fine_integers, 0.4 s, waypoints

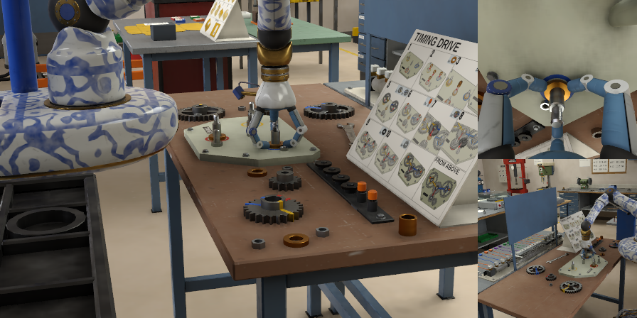R 456 123 15, 0 -1 -100, 95 31 0, 35, tips 0 -26 132, 22 13 132, -21 12 132. Base. Camera 34 -1404 452, 21 94 -28, 97 -22 -3
45554,12278,1471,18443,25412,-85,3453,0,-2580,13202,2179,1273,13167,-2144,1238,13168,0,0,0

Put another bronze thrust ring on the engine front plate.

45580,12283,1771,18442,25409,-75,3807,0,-2846,13213,2304,1352,13183,-2273,1361,13207,10,-18,1
